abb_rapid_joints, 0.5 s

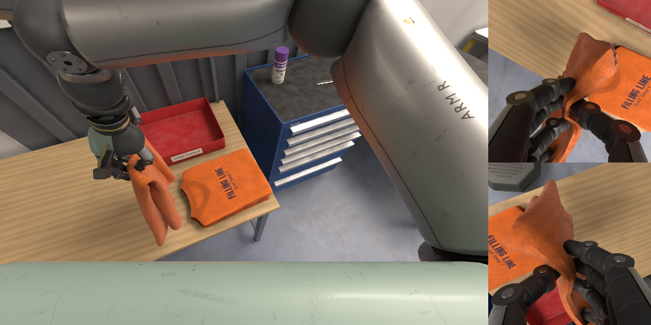R joints 111 -19 -92 83 -68 19 100, 365 275 1238, -3 23 -97, -13 96 24, 5, tips 0 -15 145, 23 3 146, 0 8 148, -23 3 147. L joints 134 39 -135 111 -79 27 -78, 465 323 1236, -13 18 -98, 69 -69 -22, 3, tips 0 9 145, 23 -3 147, 0 -12 148, -23 2 144. Torso joints 928. Base. Head 0 57. Camera 123 9 1641, 54 0 -84, 0 -100 1
T_ROB_R: MoveAbsJ [111.3,-18.9,-92.3,82.9,-68.5,18.9,99.8], vmax, fine, tool0;
T_ROB_R: g_MoveTo 5.1;
T_ROB_R: Set_thumb [0.0,-14.6,145.3];
T_ROB_R: Set_index [23.0,2.7,145.9];
T_ROB_R: Set_middle [0.0,8.2,148.3];
T_ROB_R: Set_ring [-23.0,2.6,146.7];
T_ROB_L: MoveAbsJ [134.5,38.7,-135.3,110.9,-79.3,27.5,-77.5], vmax, fine, tool0;
T_ROB_L: g_MoveTo 2.8;
T_ROB_L: Set_thumb [0.0,8.6,145.1];
T_ROB_L: Set_index [23.0,-2.5,146.5];
T_ROB_L: Set_middle [0.0,-11.9,148.4];
T_ROB_L: Set_ring [-23.0,1.6,144.4];
Set_torso [927.6];
Set_base [0.0,0.0,0.0];
Set_head [0.0,57.3];

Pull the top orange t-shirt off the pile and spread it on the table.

T_ROB_R: MoveAbsJ [111.4,-19.2,-92.3,82.7,-68.5,19.0,99.9], vmax, fine, tool0;
T_ROB_R: g_MoveTo 0.0;
T_ROB_R: Set_thumb [0.0,6.4,135.5];
T_ROB_R: Set_index [23.0,-5.1,142.1];
T_ROB_R: Set_middle [0.0,-6.3,141.9];
T_ROB_R: Set_ring [-23.0,-8.1,141.6];
T_ROB_L: MoveAbsJ [134.6,39.0,-135.4,110.9,-79.4,27.3,-77.7], vmax, fine, tool0;
T_ROB_L: g_MoveTo 0.0;
T_ROB_L: Set_thumb [0.0,-11.8,135.1];
T_ROB_L: Set_index [23.0,7.7,141.9];
T_ROB_L: Set_middle [0.0,4.0,142.1];
T_ROB_L: Set_ring [-23.0,5.9,142.2];
Set_base [-5.8,11.6,0.0];
